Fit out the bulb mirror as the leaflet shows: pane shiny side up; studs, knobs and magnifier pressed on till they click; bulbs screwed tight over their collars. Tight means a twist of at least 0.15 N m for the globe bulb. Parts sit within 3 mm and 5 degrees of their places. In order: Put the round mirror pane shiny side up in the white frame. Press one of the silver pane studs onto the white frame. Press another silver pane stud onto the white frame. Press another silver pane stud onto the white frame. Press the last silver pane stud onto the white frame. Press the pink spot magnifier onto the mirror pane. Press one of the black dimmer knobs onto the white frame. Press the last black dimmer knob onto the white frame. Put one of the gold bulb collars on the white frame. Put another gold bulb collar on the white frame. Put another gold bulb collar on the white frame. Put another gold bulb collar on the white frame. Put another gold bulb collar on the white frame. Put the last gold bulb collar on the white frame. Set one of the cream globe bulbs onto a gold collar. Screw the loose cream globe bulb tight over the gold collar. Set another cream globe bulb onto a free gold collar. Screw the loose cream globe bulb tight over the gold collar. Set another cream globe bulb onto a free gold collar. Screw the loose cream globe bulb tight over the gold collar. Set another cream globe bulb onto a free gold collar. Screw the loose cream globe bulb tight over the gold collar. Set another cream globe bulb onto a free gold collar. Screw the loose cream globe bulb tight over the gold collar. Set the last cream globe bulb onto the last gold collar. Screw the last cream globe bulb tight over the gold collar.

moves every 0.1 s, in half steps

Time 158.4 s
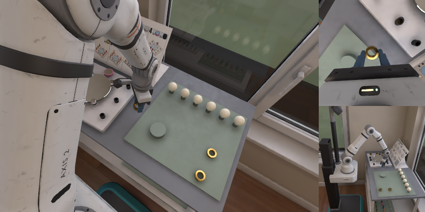C556 R488649347489599495467501594039e476516296

R461498598
R461498598
R461498598
R462500594
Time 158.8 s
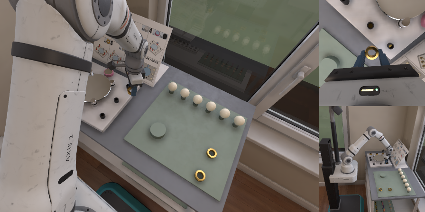C556 R479649368489599495467501594039e471524307

R465504587
R472512568
R482522545
R490522523
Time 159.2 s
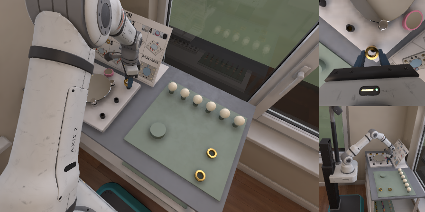C556 R473653384489599495467501594039e468533315

R496514508
hold
hold
R502500499
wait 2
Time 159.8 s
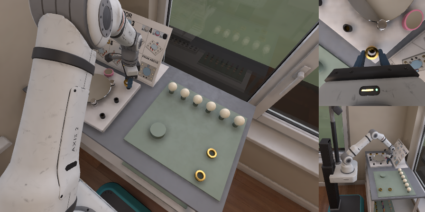C556 R473654384489599496467500594039e468535316

hold
R500510500
R500520500
R498524501
R500522503
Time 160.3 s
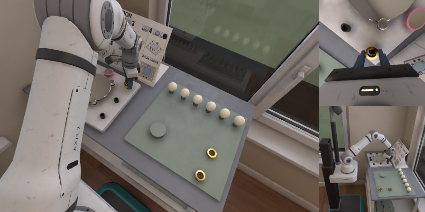C556 R473657384489599496467500594039e468537317

R500522500
R502522499
R500514500
R500508500500500500514
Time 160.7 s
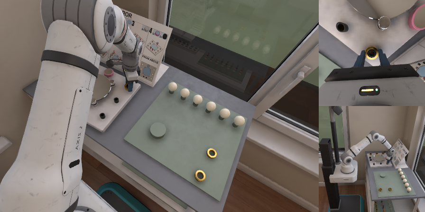C556 R473662384489599496467500594039e469539319

R500504500500500500511
hold
hold
hold
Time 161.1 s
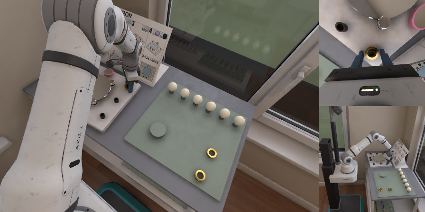C556 R473662384489599496467500594050e469540319

hold
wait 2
R502472496
R510446490
R538448467502500499500
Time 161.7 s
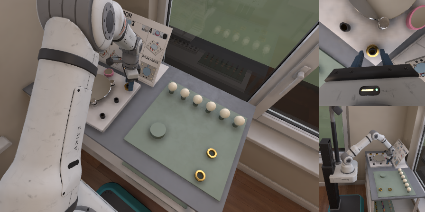C556 R474657384489599496467500594050e469536317

R565472443502500499506
R579490432500500497500
R582496430500502497500
R582500430500502497500
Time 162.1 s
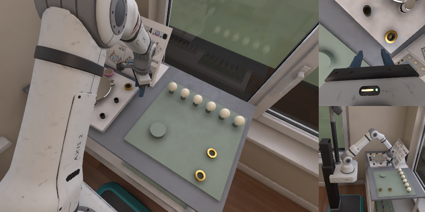C556 R489653370490599497467500594056e477528309

R582500430500500497500
R582500430500500497500
R582500430501500494500
R582502430
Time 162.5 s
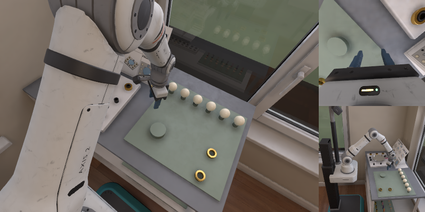C556 R506653355492600498467500595056e486523301

R582500430500502497500
R582500430500502497500
R582500430
R582500430499500496500
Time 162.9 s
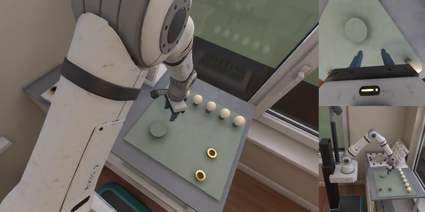C556 R524653340494600499468499595056e495521293

R582500430
R582500430500500497500
R582500430502500496500
R582500430501502494500
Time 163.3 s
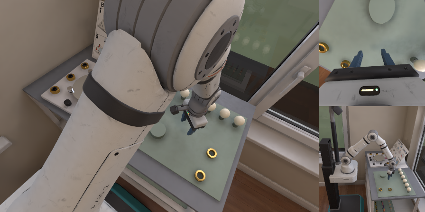C556 R541653326496600500468499595056e504520285

R582500430
R582500430500500497500
R582502430500500497500
R573516437499500496500
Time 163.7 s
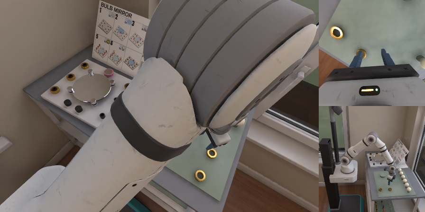C556 R559653310498600500469499595056e513521276

R560530450
R538540470500500497500
R516540488
R503526498
